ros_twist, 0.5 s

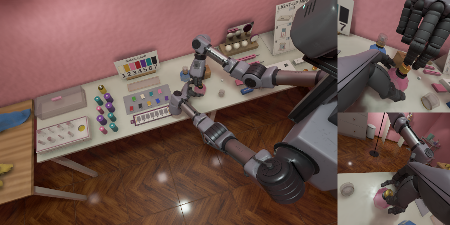R 568 -102 120, -13 -5 -99, -33 94 0, 34, tips 15 22 124, 23 71 126, 5 71 125, -11 40 66, -27 38 60. L 575 -90 44, -41 -78 -47, -89 46 0, 77, tips 15 -1 125, 25 -93 126, 5 -93 125, -11 -40 66, -27 -38 60. Base. Camera 164 462 1148, 36 -26 -90, -72 -69 -9

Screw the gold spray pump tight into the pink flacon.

right_twist: {linear: {x: 0.000, y: 0.000, z: 0.000}, angular: {x: 0.00, y: 0.00, z: 0.00}}
right_gripper: {position: 0.034}
right_thumb: {thumb_x: 0.000, thumb_y: 0.000, thumb_z: 0.000}
right_index: {index_x: 0.000, index_y: 0.000, index_z: 0.000}
right_middle: {middle_x: 0.000, middle_y: 0.000, middle_z: 0.000}
right_ring: {ring_x: 0.000, ring_y: 0.000, ring_z: 0.000}
right_little: {little_x: 0.000, little_y: 0.000, little_z: 0.000}
left_twist: {linear: {x: -0.008, y: -0.017, z: -0.009}, angular: {x: 0.00, y: 0.00, z: 0.00}}
left_gripper: {position: 0.049}
left_thumb: {thumb_x: 0.000, thumb_y: -0.021, thumb_z: 0.000}
left_index: {index_x: -0.001, index_y: 0.016, index_z: 0.001}
left_middle: {middle_x: 0.000, middle_y: 0.019, middle_z: 0.000}
left_ring: {ring_x: 0.000, ring_y: 0.000, ring_z: -0.003}
left_little: {little_x: 0.000, little_y: 0.000, little_z: 0.000}
cmd_vel: {linear: {x: 0.000, y: 0.000}, angular: {z: 0.000}}
